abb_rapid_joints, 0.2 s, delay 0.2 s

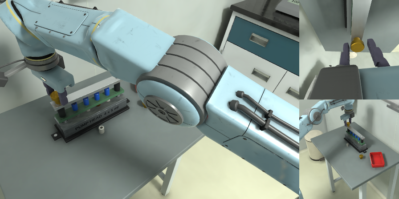R joints -24 69 -21 31 -10 96 61, 742 239 150, 3 1 -100, -97 -23 -3, 41. Torso joints 530. Camera 297 335 527, 50 -52 -69, -65 -75 8
MoveAbsJ [-24.2,69.2,-20.6,30.8,-9.6,96.1,61.1], vmax, fine, tool0;
g_MoveTo 40.7;
Set_torso [530.1];

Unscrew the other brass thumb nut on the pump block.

MoveAbsJ [-25.6,68.6,-28.7,33.9,-2.7,97.0,106.2], vmax, fine, tool0;
